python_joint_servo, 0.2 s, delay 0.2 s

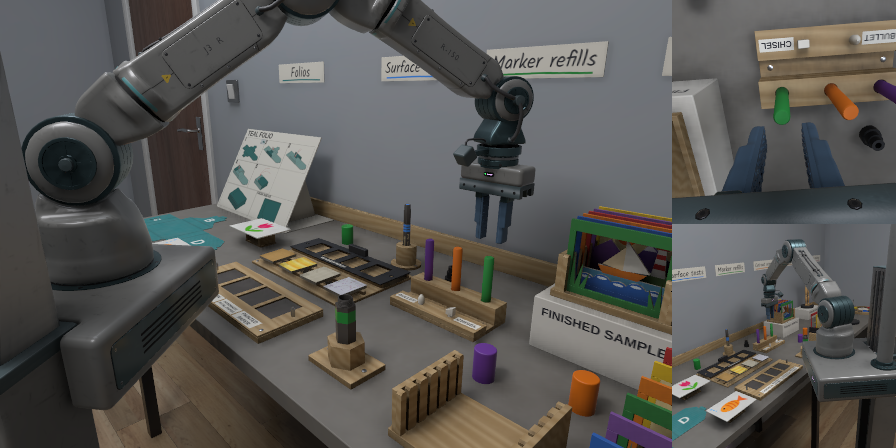R joints 68 49 -1 74 1 57 -30, 293 -580 166, 0 1 -100, 63 78 1, 28. Torso joints 580. Base. Camera -502 -449 422, 94 17 -29, 17 -99 -2
arm.servo_j([1.182, 0.860, -0.013, 1.292, 0.015, 0.996, -0.521])
arm.gripper.move(0.028)
torso.move(0.580)
base.move(0.000, 0.000, 0.000)

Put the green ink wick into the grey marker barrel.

arm.servo_j([1.187, 0.871, -0.014, 1.300, 0.015, 0.976, -0.526])
